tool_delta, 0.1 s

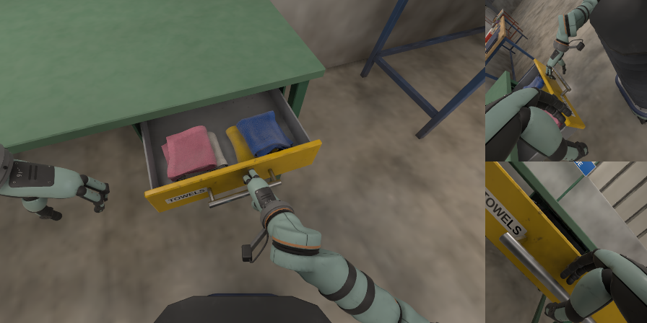R 21 520 230, -14 91 40, -30 -42 85, 40, tips 13 13 105, 18 65 105, 3 66 105. L -256 351 124, -19 98 -8, -90 -21 -37, 42, tips 13 -12 105, 18 -67 105, 3 -67 105. Base. Head 0 45. Camera 1253, 0 86 52, 100 0 0

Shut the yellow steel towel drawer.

R500500511500500500501t500499500i500500500 L500500500500500500499t500500500m500500500 B500500500 E500501
